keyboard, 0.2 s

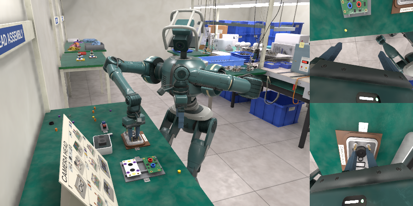R -110 602 1069, -2 100 1, -81 -1 -58, 29. L 106 429 918, 1 100 -1, 1 1 100, 110. Base. Camera 1434, 0 36 93, 100 0 0

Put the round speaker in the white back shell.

R> f3 x2
